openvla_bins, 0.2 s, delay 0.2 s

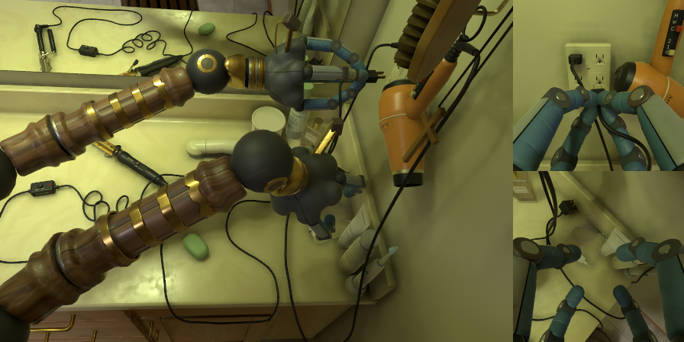R 135 50 716, 45 22 86, 12 95 -30, 69, tips 0 -45 179, 45 0 179, 0 44 179, -44 0 179. L 192 -180 691, 100 1 8, 8 19 -98, 3, tips 0 11 176, 11 -1 176, 0 -11 176, -12 0 177. Base. Camera 852, 10 -56 -82

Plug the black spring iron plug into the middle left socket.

128 128 128 128 128 128 90 128 128 128 128 128 128 128 128 128 128 128 128 132 128 128 128 128 128 0 128 128 128 128 128 128 128 128 128 128 128 128 128 128 128
